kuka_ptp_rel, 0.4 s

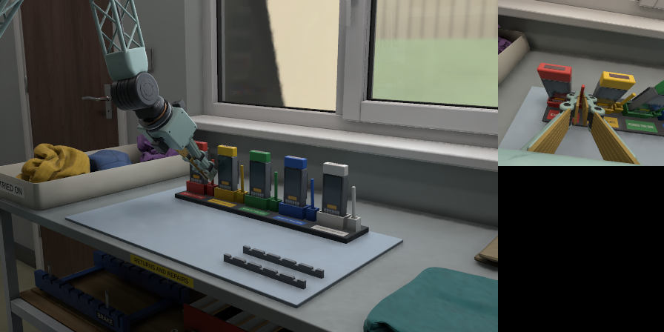R joints 47 30 138 123 38 -166, 616 -369 96, 71 0 -71, 0 -100 0, 6. Torso joints 19. Base. Camera -414 -1410 439, 74 64 -22, 65 -76 0

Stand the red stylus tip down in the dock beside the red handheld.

PTP_REL {A1 0.11, A2 0.06, A3 0.10, A4 0.21, A5 0.34, A6 -0.43}
GRIP(21.2)
